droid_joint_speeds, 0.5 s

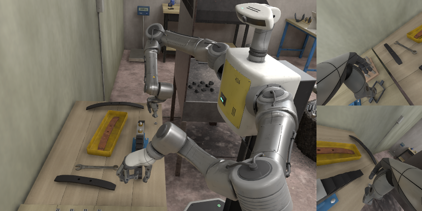R joints 75 70 -107 132 -127 93 -18, 380 -362 131, 0 1 -100, 24 -97 -1, 14, tips 16 29 122, 18 73 123, 6 47 80, -11 44 71. L joints 73 72 -95 139 30 -63 92, 542 195 233, 0 0 -100, -98 18 0, 50, tips 13 -17 134, 26 -84 135, 7 -84 135, -11 -44 72. Torso joints 814. Base. Camera 623 850 939, -19 -83 -52, -98 19 5

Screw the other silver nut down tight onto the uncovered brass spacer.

[-0.06, 0.51, -0.39, 0.28, -1.14, -0.70, -1.01, 0.87, 0.000, 0.000, 0.000, 0.000, 0.000, 0.000, 0.000, 0.000, 0.000, 0.000, 0.000, 0.000, 0.00, 0.00, 0.00, -0.01, 0.00, 0.01, 0.00, 0.51, 0.000, 0.000, 0.000, 0.000, 0.000, 0.000, 0.000, 0.000, 0.000, 0.000, 0.000, 0.000, 0.000, 0.000, 0.000, 0.000]
